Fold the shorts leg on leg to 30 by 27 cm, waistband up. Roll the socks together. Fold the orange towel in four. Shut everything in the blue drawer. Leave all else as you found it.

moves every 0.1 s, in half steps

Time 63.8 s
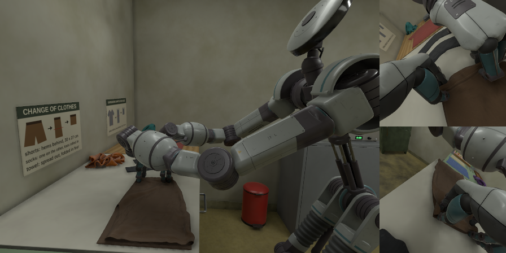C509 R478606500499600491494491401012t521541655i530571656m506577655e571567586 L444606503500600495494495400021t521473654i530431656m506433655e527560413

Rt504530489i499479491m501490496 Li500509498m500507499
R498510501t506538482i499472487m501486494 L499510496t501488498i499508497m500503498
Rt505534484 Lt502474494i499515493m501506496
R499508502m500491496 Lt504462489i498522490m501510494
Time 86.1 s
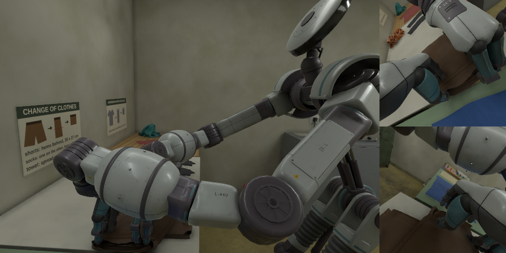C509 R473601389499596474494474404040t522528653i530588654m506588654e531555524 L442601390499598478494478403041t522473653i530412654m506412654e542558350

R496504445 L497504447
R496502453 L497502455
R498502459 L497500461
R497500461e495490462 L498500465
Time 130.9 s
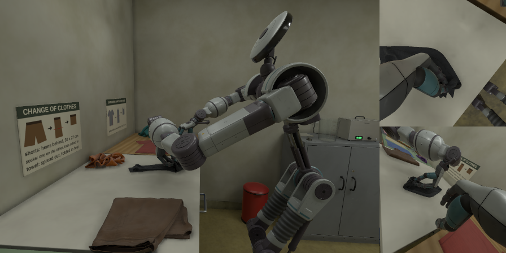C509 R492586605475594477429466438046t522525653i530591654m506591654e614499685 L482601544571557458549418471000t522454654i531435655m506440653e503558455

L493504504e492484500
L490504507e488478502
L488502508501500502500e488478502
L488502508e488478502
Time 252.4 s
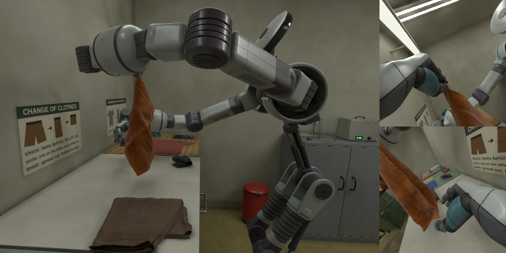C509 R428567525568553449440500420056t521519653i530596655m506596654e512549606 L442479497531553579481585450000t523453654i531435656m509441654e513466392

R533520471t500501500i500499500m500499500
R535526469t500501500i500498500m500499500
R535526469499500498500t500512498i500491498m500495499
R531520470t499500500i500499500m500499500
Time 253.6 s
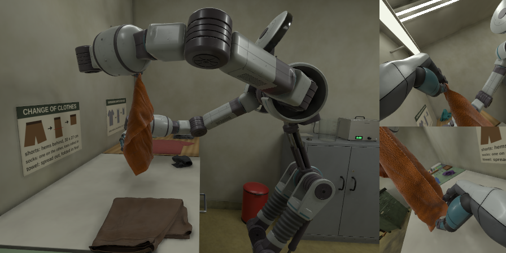C509 R438574516568553449440500420049t521523653i530593655m506594654e518557609 L442479497531553579481585450000t523453654i531435656m509441654e513466392

hold
Rt500504500i500495500m500496500
Rt500503500i500495500m500496500
Rt500503500i500495500m500496500
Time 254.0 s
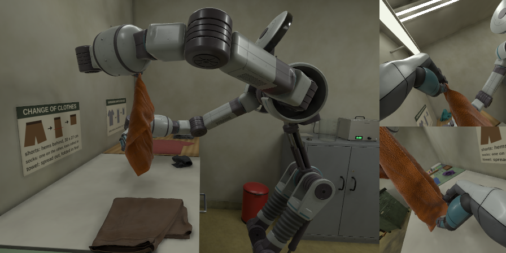C509 R438574516568553449440500420039t522528653i530586655m506589654e518557609 L442479497531553579481585450000t523453654i531435656m509441654e513466392

Rt500503500i500495500m500496500
Rt500503500i500495500m500496500
Rt500504500i500495500m500496500
Ri500495500m500496500
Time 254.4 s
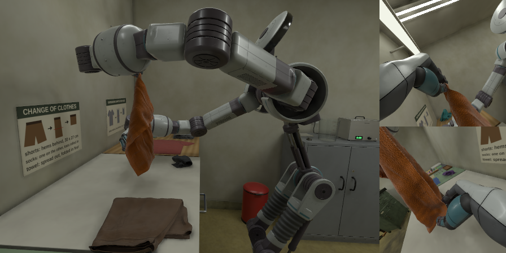C509 R438574516568553449440500420030t522532653i530580655m506583654e518557609 L442479497531553579481585450000t523453654i531435656m509441654e513466392

Rt500504500i500495500m500496500
Rt500504500i500495500m500496500
Rt500504500i500495500m500496500
Rt499504500i500495500m500496500
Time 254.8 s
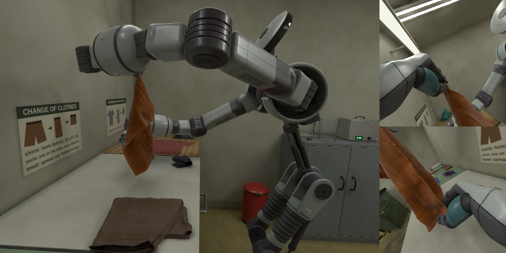C509 R438574516568553449440500420021t522536653i530575655m506579654e518557609 L442479497531553579481585450000t523453654i531435656m509441654e513466392

Rt499504500i500495500m500496500
Rt500504500i500494500m500496500
Rt500504500i500494500m500496500
Rt500504500i500494500m500496500
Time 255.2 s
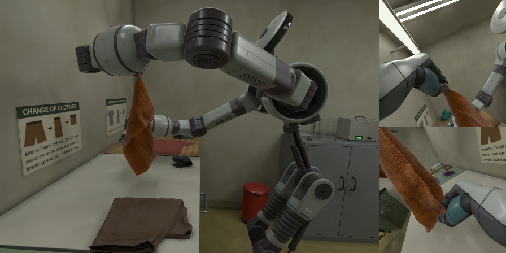C509 R438574516568553449440500420010t521540653i530568655m506574654e518557609 L442479497531553579481585450000t523453654i531435656m509441654e513466392

Rt500504500i500494499m500496500
Rt500505500i500494499m500496500
Rt500505500m500495500
Rt500506500m500495500
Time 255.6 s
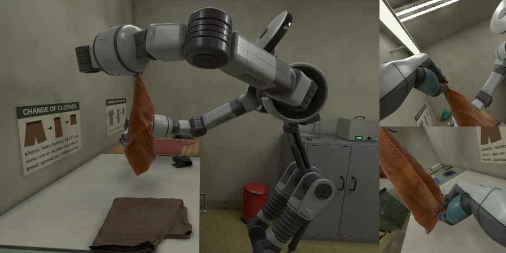C509 R438574516568553449440500420003t522543654i530564655m506569654e518557609 L442479497531553579481585450000t523453654i531435656m509441654e513466392

Rt500502499i500497499m500495500
Rt500502499m500495500
Rm500494500
Rt500511498i499494498m500499499
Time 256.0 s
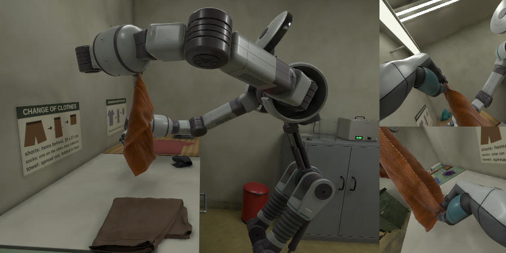C509 R438574516568553449440500420001t521541654i530562655m506564655e518557609 L442479497531553579481585450000t523453654i531435656m509441654e513466392

Rt502525492i499486494m500496496
Rt504538485i498478490m501491494
Rt505540482i498474487m501489493
Rm501489494
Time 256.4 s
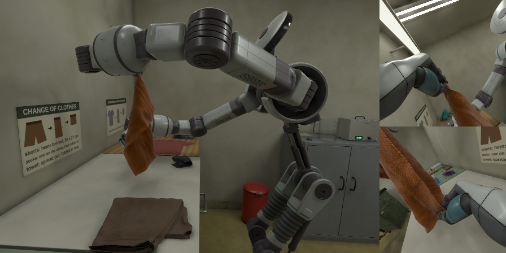C509 R438574516568553449440500420000t522544654i531563655m506564654e518557609 L442479497531553579481585450000t523453654i531435656m509441654e513466392

hold
hold
hold
hold
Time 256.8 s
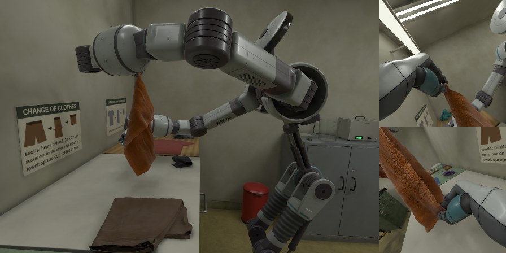C509 R438574516568553449440500420000t522545654i530563655m506564654e518557609 L442479497531553579481585450000t523453654i531435656m509441654e513466392

hold
hold
hold
hold
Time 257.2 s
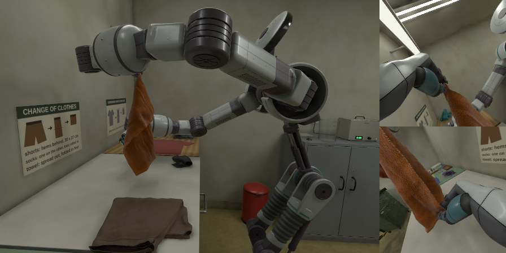C509 R438574516568553449440500420000t522545654i530563655m506564654e518557609 L442479497531553579481585450000t523453654i531435656m509441654e513466392

hold
hold
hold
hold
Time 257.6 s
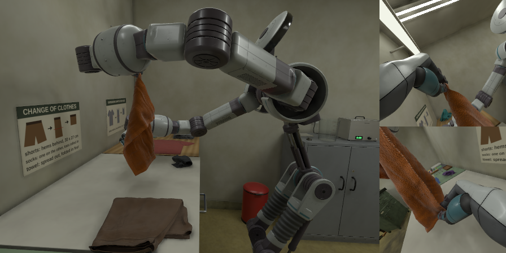C509 R438574516568553449440500420000t522545654i530563655m506564654e518557609 L442479497531553579481585450000t523453654i531435656m509441654e513466392

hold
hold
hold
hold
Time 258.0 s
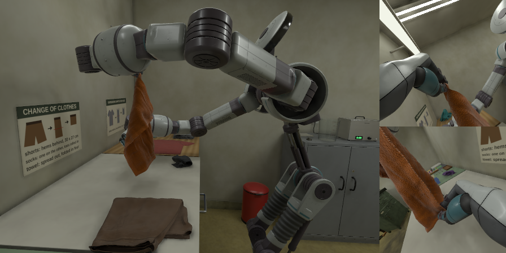C509 R438574516568553449440500420000t522545654i530563655m506564654e518557609 L442479497531553579481585450000t523453654i531435656m509441654e513466392

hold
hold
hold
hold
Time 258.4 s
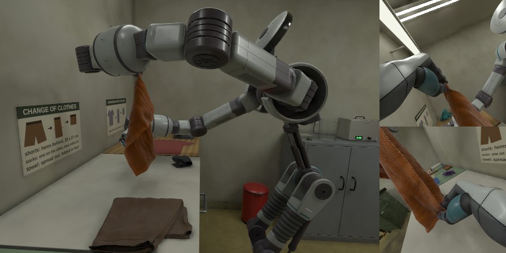C509 R438574516568553449440500420000t522545654i530563655m506564654e518557609 L442479497531553579481585450000t523453654i531435656m509441654e513466392

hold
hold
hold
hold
